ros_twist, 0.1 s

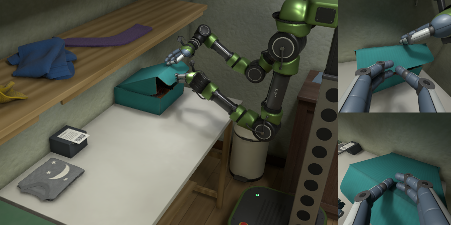R 697 -40 220, 68 46 -57, 56 -83 0, 4, tips 0 -11 146, 12 10 146, -12 10 147. L 593 43 198, 87 -40 -29, -42 -91 0, 3, tips 0 10 145, 12 -10 146, -12 -10 146. Base. Camera -144 1739 1040, 37 -79 -49, -90 -44 3

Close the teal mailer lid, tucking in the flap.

right_twist: {linear: {x: 0.000, y: 0.000, z: 0.000}, angular: {x: 0.00, y: 0.00, z: 0.00}}
right_gripper: {position: 0.004}
right_thumb: {thumb_x: 0.000, thumb_y: 0.000, thumb_z: 0.000}
right_index: {index_x: 0.000, index_y: 0.000, index_z: 0.000}
right_middle: {middle_x: 0.000, middle_y: 0.000, middle_z: 0.000}
left_twist: {linear: {x: 0.046, y: -0.006, z: -0.005}, angular: {x: 0.02, y: 0.00, z: -0.02}}
left_gripper: {position: 0.000}
left_thumb: {thumb_x: 0.000, thumb_y: 0.010, thumb_z: 0.009}
left_index: {index_x: 0.000, index_y: 0.000, index_z: 0.000}
left_middle: {middle_x: 0.000, middle_y: 0.000, middle_z: 0.000}
cmd_vel: {linear: {x: 0.000, y: 0.000}, angular: {z: 0.00}}
